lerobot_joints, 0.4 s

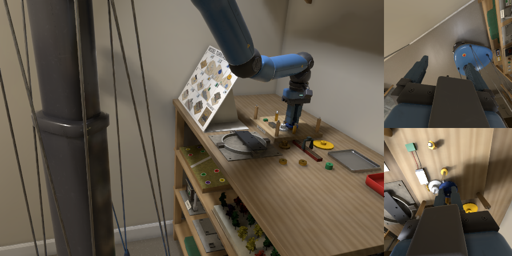R joints 26 31 59 0 -90 -66, 563 -453 918, 0 0 -100, 65 -76 0, 18. L joints 38 -3 116 0 -114 -38, 338 416 974, 0 0 -100, 0 -100 0, 94. Torso joints 802. Base. Camera -678 -551 1367, 85 36 -39, 40 -92 4
{"right_j1.pos": 26.1, "right_j2.pos": 31.4, "right_j3.pos": 58.9, "right_j4.pos": 0.0, "right_j5.pos": -90.4, "right_j6.pos": -66.3, "right_grip.pos": 19, "left_j1.pos": 37.9, "left_j2.pos": -2.5, "left_j3.pos": 116.5, "left_j4.pos": -0.1, "left_j5.pos": -113.9, "left_j6.pos": -37.9, "left_grip.pos": 100, "t1.pos": 802.5, "forward.pos": 0.0, "left.pos": 0.0, "turn_left.pos": 0.0}

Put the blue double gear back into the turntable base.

{"right_j1.pos": 26.1, "right_j2.pos": 31.7, "right_j3.pos": 57.2, "right_j4.pos": 0.0, "right_j5.pos": -88.9, "right_j6.pos": -66.3, "right_grip.pos": 0, "left_j1.pos": 37.8, "left_j2.pos": -2.5, "left_j3.pos": 116.4, "left_j4.pos": -0.1, "left_j5.pos": -113.9, "left_j6.pos": -37.9, "left_grip.pos": 100, "t1.pos": 802.5, "forward.pos": -0.1, "left.pos": 0.0, "turn_left.pos": 0.0}
